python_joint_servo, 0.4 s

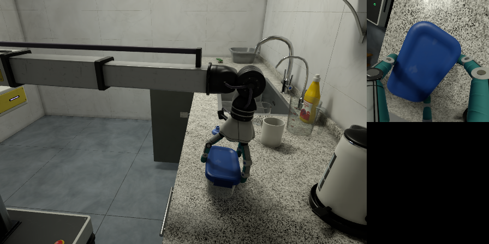R joints 6 259 259 -1 -97 -6, 973 -96 902, -12 0 -99, 99 0 -12, 125, tips 0 -73 147, 60 33 147, -61 33 147. Torso joints 667. Camera 900 -681 1305, -10 90 -43, 99 11 0
arm.servo_j([0.100, 0.259, 0.259, -0.013, -1.692, -0.098])
arm.gripper.move(0.125)
arm.move_thumb(0.000, -0.073, 0.147)
arm.move_index(0.060, 0.033, 0.147)
arm.move_middle(-0.061, 0.033, 0.147)
torso.move(0.667)

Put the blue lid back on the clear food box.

arm.servo_j([0.101, 0.256, 0.256, -0.013, -1.692, -0.099])
arm.gripper.move(0.110)
arm.move_thumb(0.000, -0.065, 0.148)
arm.move_index(0.053, 0.027, 0.148)
arm.move_middle(-0.054, 0.027, 0.148)
